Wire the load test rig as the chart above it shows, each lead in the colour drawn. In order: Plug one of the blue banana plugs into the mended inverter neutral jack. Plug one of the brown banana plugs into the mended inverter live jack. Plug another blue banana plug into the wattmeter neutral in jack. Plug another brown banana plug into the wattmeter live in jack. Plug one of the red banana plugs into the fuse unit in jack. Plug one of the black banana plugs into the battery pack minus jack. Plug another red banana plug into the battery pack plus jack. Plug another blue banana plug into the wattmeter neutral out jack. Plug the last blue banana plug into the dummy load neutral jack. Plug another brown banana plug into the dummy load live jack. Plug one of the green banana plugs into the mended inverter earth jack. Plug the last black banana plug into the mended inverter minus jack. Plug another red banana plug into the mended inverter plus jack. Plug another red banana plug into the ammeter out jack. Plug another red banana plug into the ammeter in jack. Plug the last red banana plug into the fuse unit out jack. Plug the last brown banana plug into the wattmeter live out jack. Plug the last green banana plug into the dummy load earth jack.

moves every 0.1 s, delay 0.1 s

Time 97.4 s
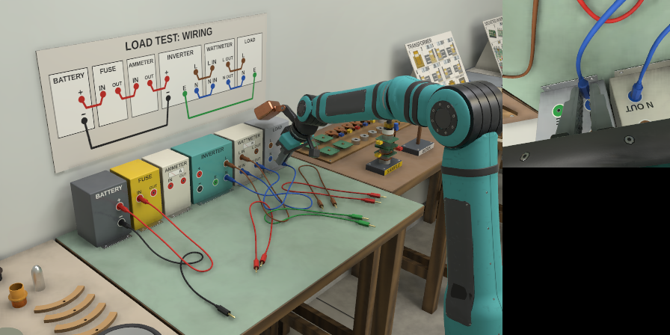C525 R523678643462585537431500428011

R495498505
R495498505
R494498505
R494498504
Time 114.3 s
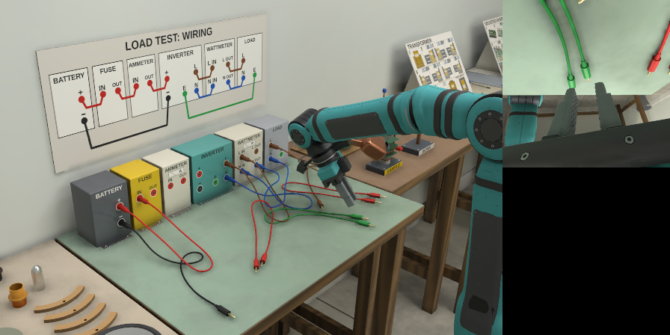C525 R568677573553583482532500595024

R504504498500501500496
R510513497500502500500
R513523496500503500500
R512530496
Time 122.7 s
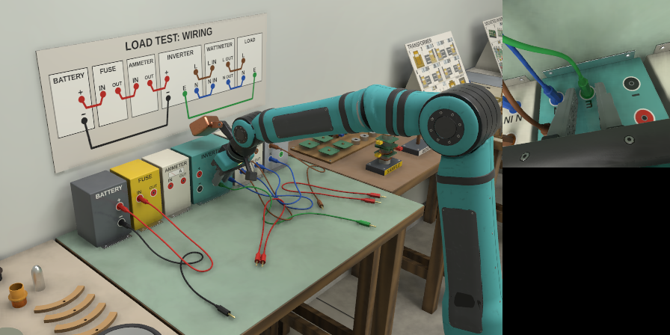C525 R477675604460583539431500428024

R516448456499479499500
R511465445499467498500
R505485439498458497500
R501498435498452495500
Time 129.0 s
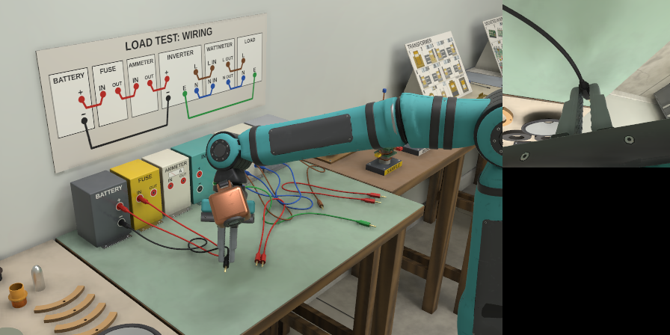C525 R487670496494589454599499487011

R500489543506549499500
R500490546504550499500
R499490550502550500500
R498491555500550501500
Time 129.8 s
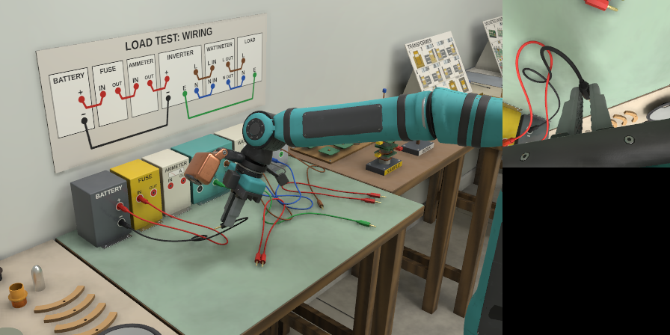C525 R485665527460590483538499407011

R493494576500549508500
R492494580502549508500
R492494583502550507500
R491494586503550506500
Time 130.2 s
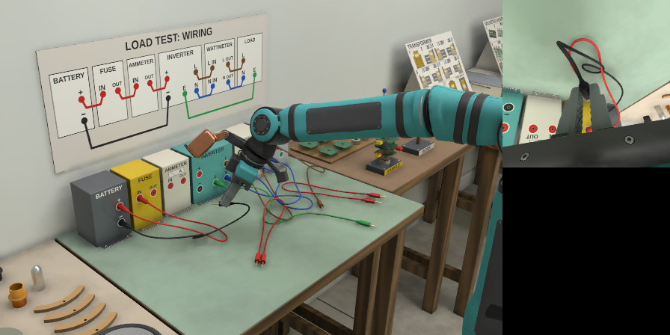C525 R483663550450587506487499401011

R489498586504549505500
R485514580504542503500
R481531571503533502500
R479543553502521501500
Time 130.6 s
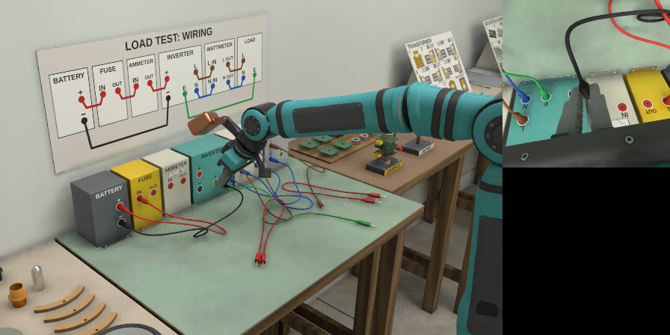C525 R480664575456584531442499419011

R480545536
R486534519
hold
hold
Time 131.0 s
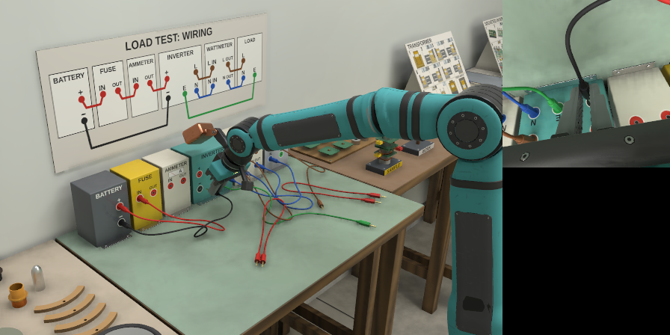C525 R474677587460583538431500428011

hold
hold
hold
hold
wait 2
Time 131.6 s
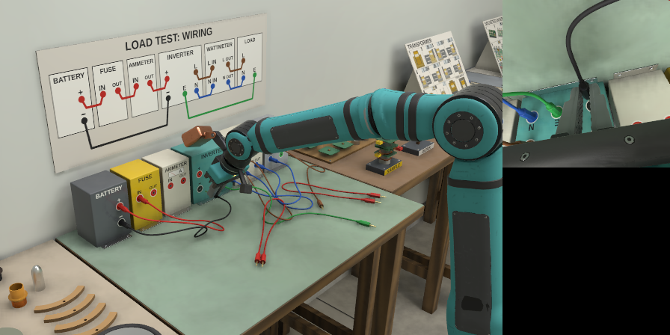C525 R473678587460583538431500427011

R500498499
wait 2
R499499500
R497499501
R496499503
R495499504
R495499504
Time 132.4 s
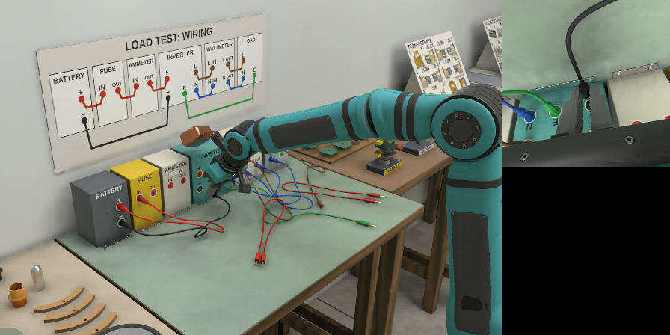C525 R472678588460583538431500427011

R495499505
R495499505
R494499505
R494498505
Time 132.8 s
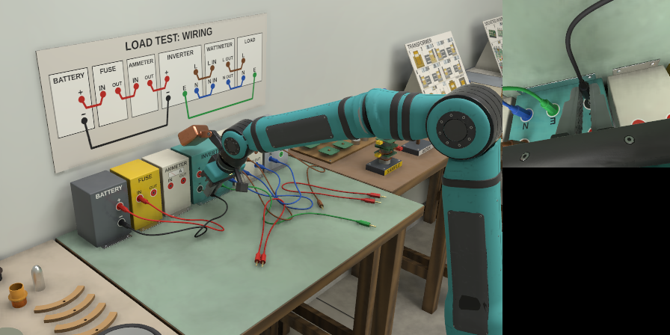C525 R471678589460583538431500427011

R494498505
R495498505
R495499505
R494498505
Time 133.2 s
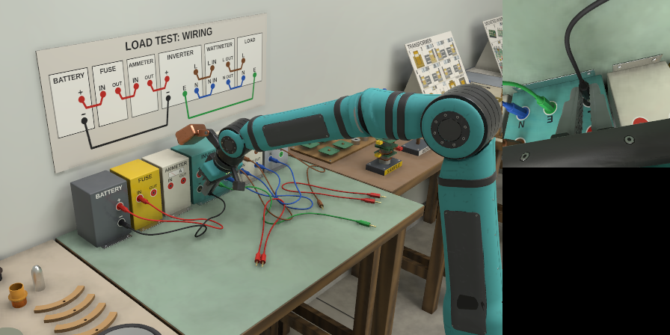C525 R469678591460584538431500428011

R494498505
R494498504
R493498505
R493498505
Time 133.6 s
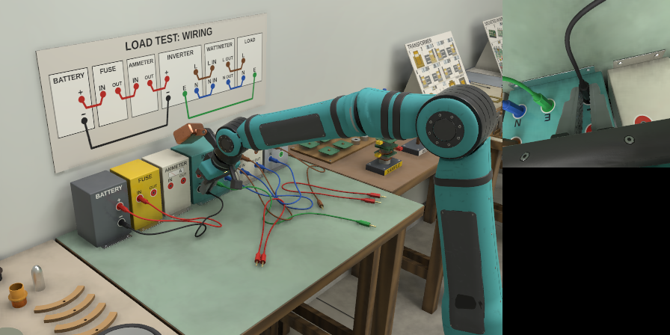C525 R467678593460584538431500428011

R493498505
R492498506
R491498507
R491498507
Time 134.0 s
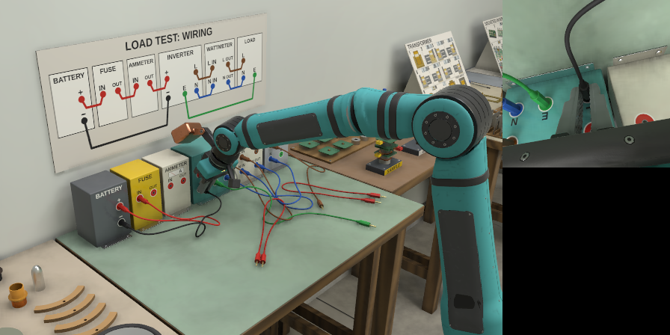C525 R466678594461584537431500428011

R490498508
R500499499501500501500
R501499498
R502499497502500502500
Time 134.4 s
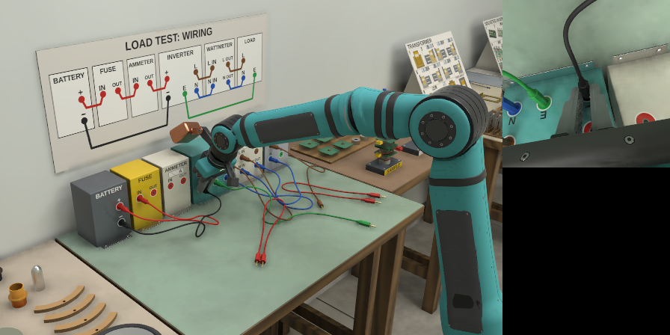C525 R466678595462585537431500428011

hold
hold
hold
R501498498500500500513
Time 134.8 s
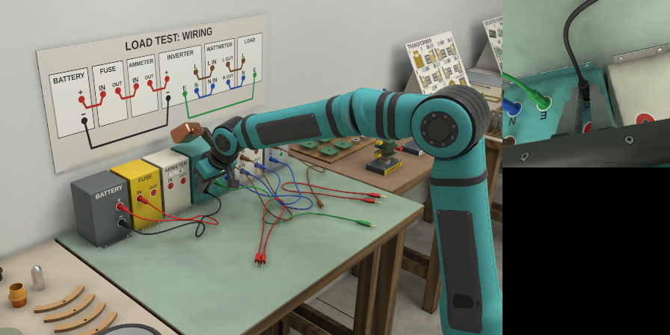C525 R466678594461584538431500428011

R501498498500500501500
hold
hold
R502495498
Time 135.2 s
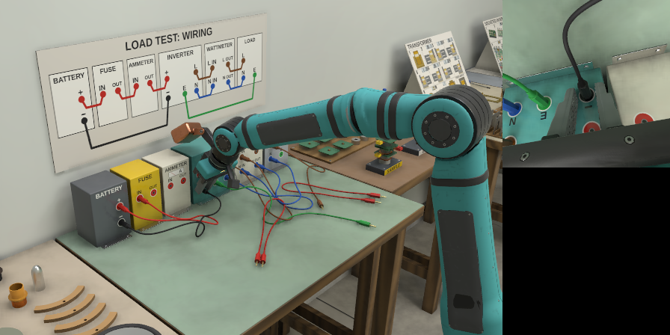C525 R466678594460583538431500428024

R506480494
R512463487500498500500
R520448476500491499500
R525445466499482498500
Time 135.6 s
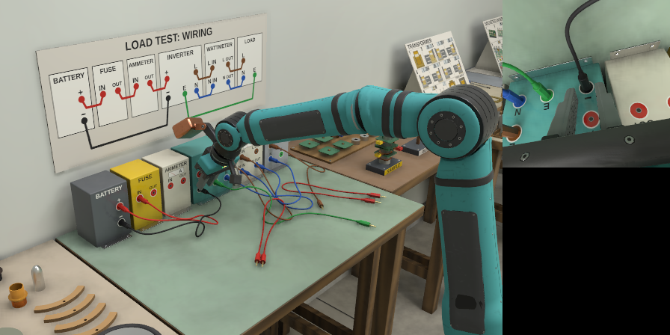C525 R468672592460583538431500427024

R526461458498470496500
R524481455497460495500
R522499453497453493500
R521506453497450492500
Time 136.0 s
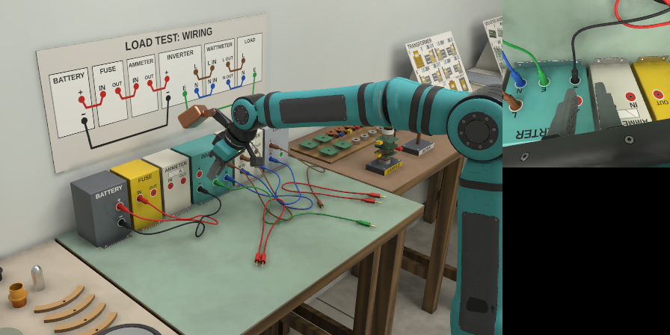C525 R475661580454586524456501410024

R521508451498449491500
R522509451498448492500
R523510451499448493500
R524511451499448495500
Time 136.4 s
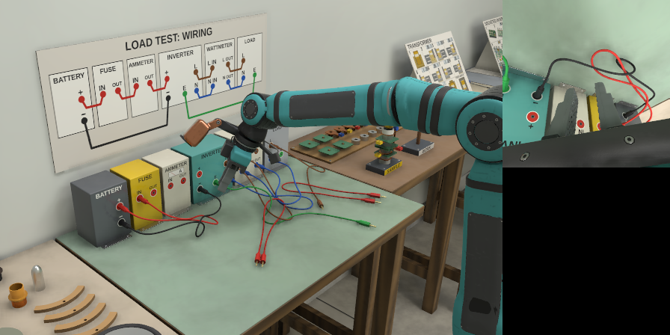C525 R481664566457590498507502400024

R524512451499448498500
R525513451499447499500
R526514450498447500500
R528515449498448501500
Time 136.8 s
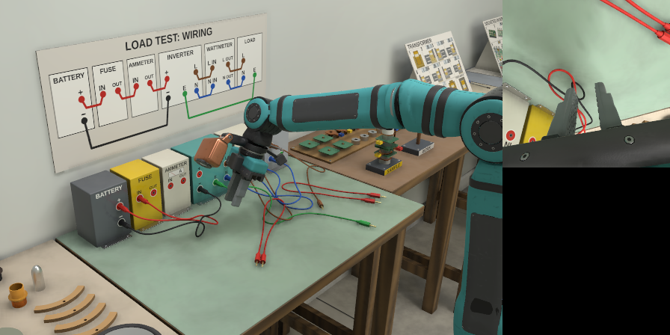C525 R489667552466591477558501419024

R531517444498448500500
R534519440498449500500
R534519440499454499500
R531519445500463499500
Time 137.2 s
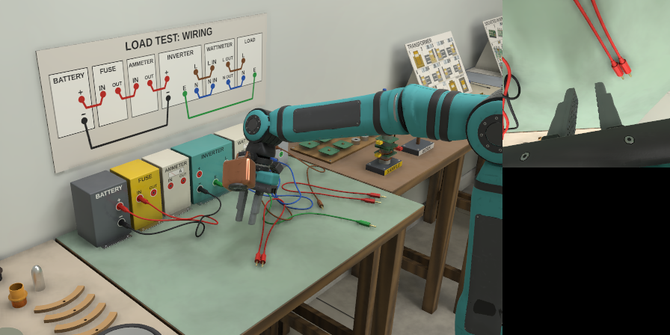C525 R498673535482591462592501460024

R522514461500476499500
R513508478500487499500
hold
hold
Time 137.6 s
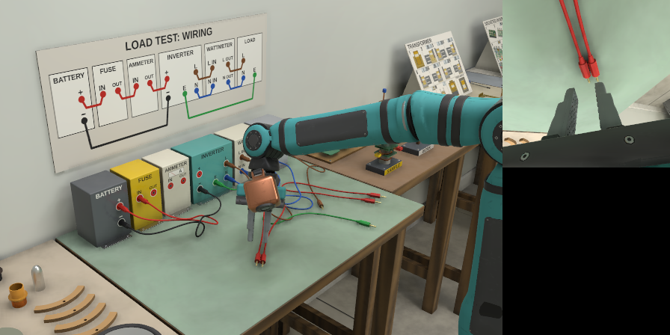C525 R504677524493591459599501486024

hold
hold
hold
R501500501500500500494
R501504506
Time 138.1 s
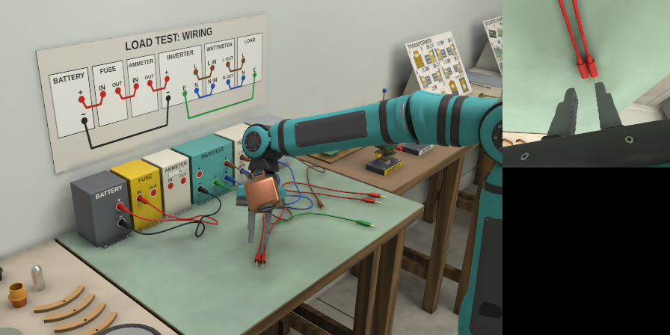C525 R504677523494591458599500487024

R502511511500499500500
R502519515
R502525515
R502524510
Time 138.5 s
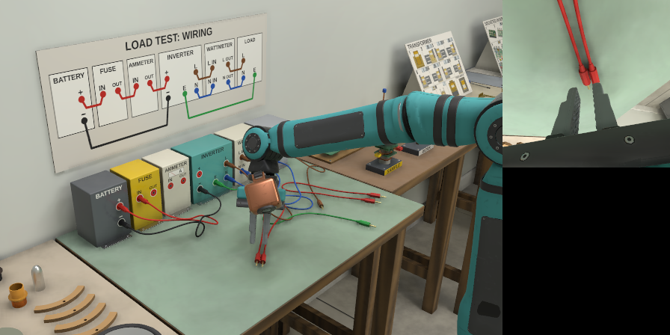C525 R505680526494591458599500487018

R501521505
R500513498500500500500
R500507493
R499502489
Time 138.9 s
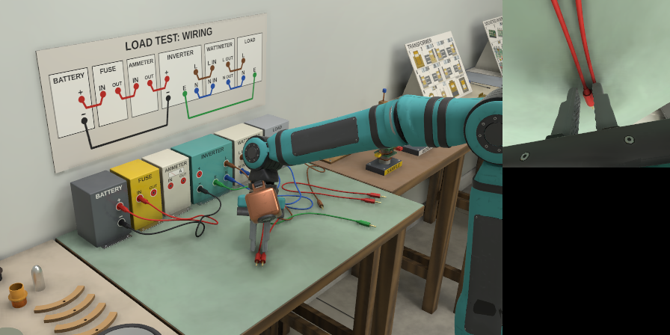C525 R505687528495591458599500487018

R499502487
R498502486
R499501487500500500482
R499501490
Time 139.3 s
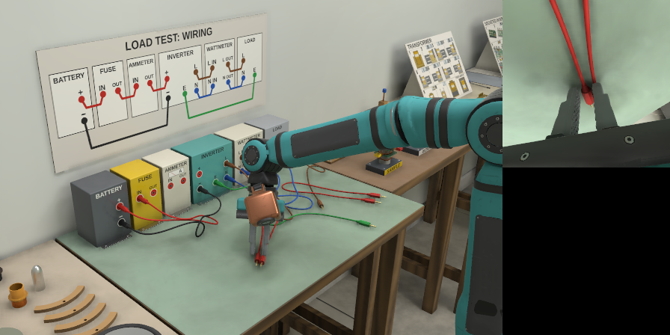C525 R504687526495591458599500488018

hold
hold
hold
hold
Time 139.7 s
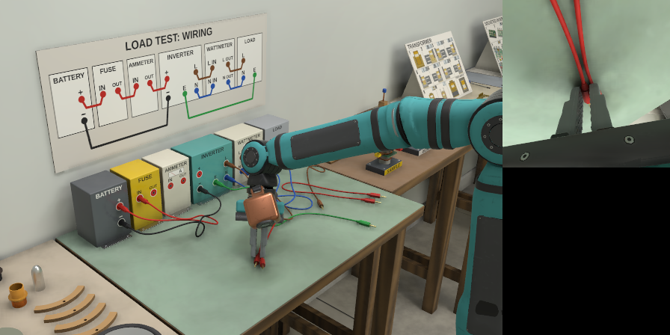C525 R504687524495591458599499488011

R500483499500501501500
R499465502500504501500
R494452512501516500500
R489450525501529500500
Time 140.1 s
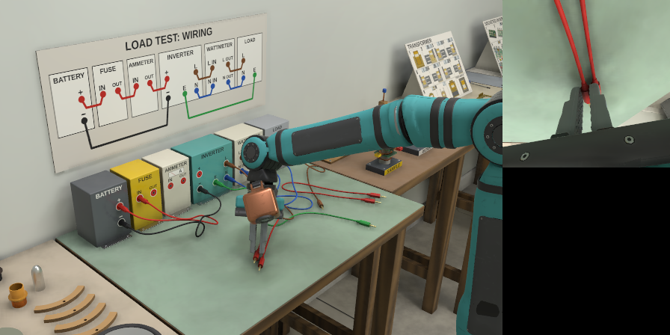C525 R504682524494591458599500486011

R482461536502541499500
R479473542503547499500
R478483545504550498500
R479487546504551498500
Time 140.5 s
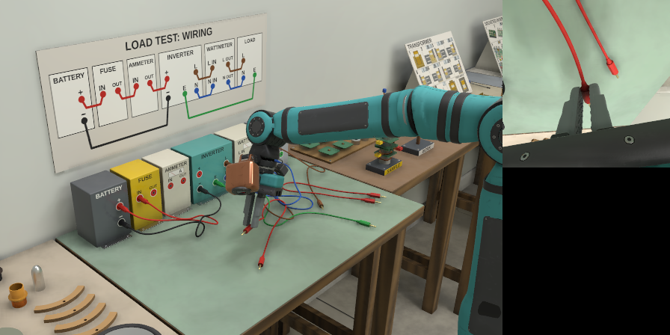C525 R499671534480592465585499448011

R479488547503552498500
R479489548503552499500
R479489549502553500500
R480490549501552501500
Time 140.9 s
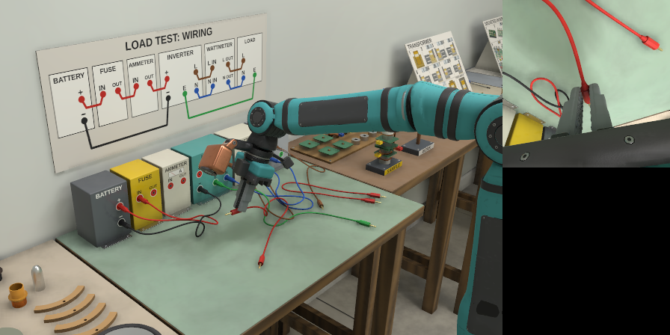C525 R492667548468593482546499411011

R481490548501552502500
R481490548501552503500
R482491548502552504500
R481492549502552504500
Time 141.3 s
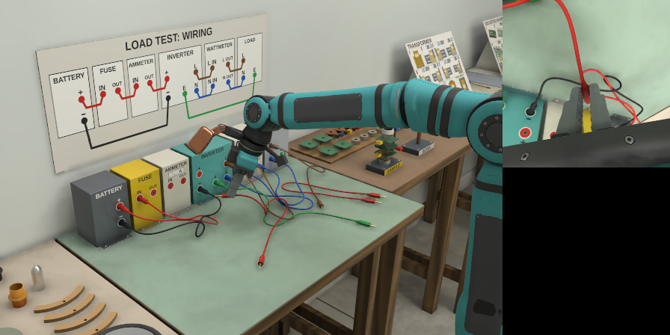C525 R486665563463593501493499400010

R479494551503551504500
R476498552503549503500
R473505549502538502500
R472511542502525501500
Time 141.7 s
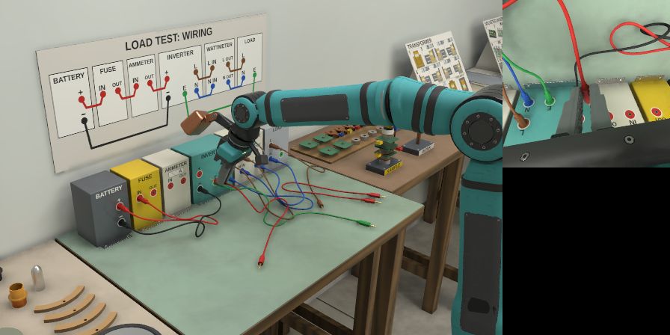C525 R479663578466591522444499417010

R479512528501513500500
hold
R495502505
R499499501
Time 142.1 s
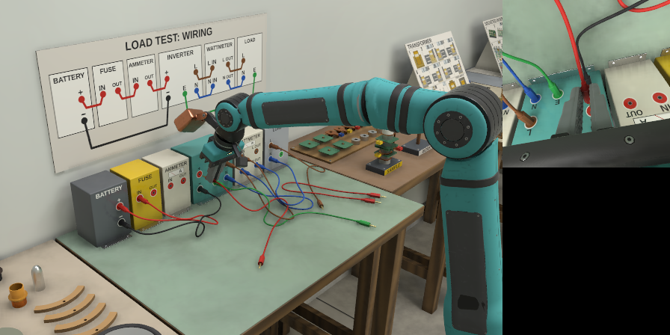C525 R473667587470591528431500428010

hold
hold
hold
R499499501
R497498502
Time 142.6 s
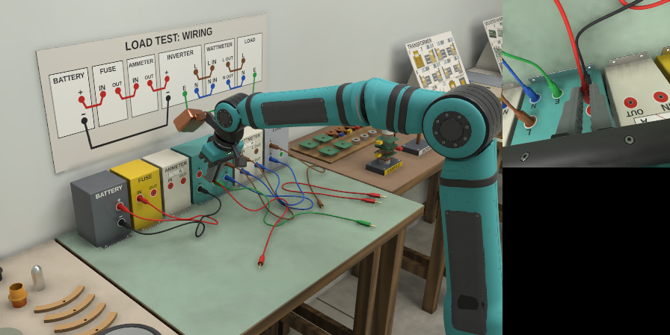C525 R473667588470591528431500428010

R495498504
R495498504
R495499505
R495499505
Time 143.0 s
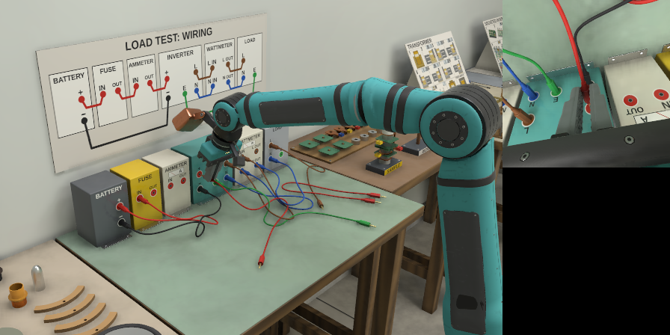C525 R471667589470591528431500428010

R494499505
R494499505
R494499505
R494499505
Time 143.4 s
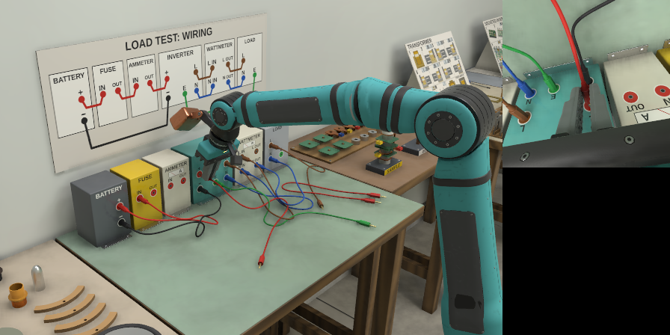C525 R470667590470591528431500428010

R494499506
R494499506
R494499506
R493499507
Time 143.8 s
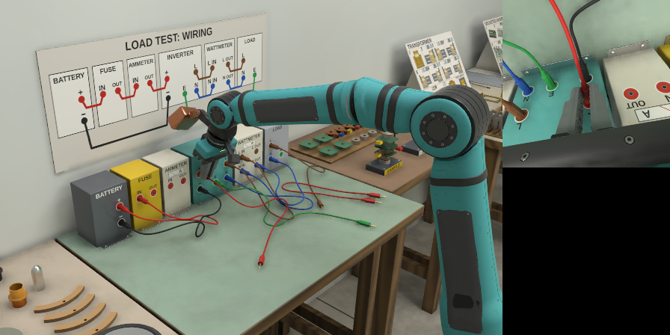C525 R468667592471591528431500428010

R493499507
R492499508
R490499509
R489499510
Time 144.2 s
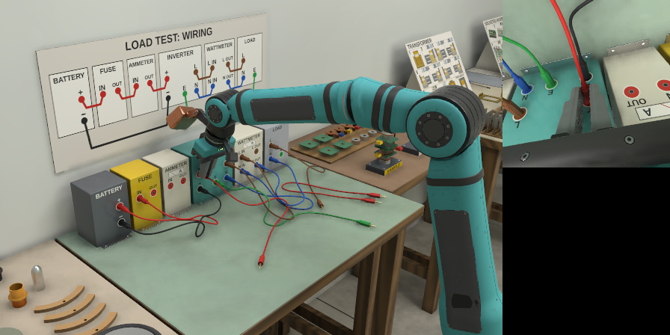C525 R468666593472592527431500428011

R489499510
R490499509
hold
R493500506
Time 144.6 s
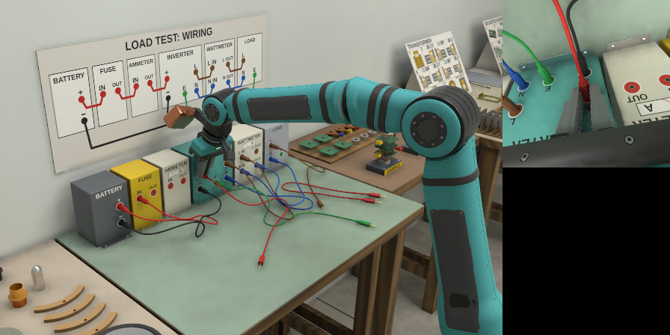C525 R466666594472592527431500428011

R501499499500500500500
hold
hold
hold
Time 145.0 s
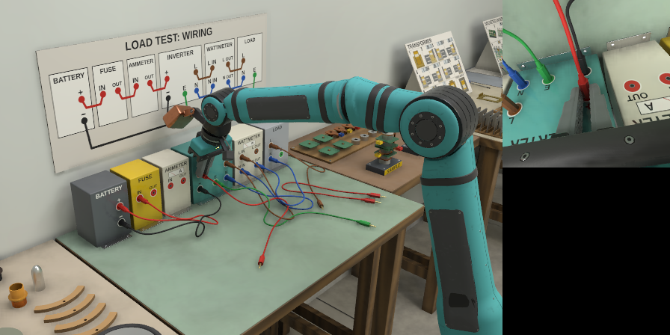C525 R465666595473592527431500428010

R500499500
hold
R501498499
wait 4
R501498499500500500513
hold
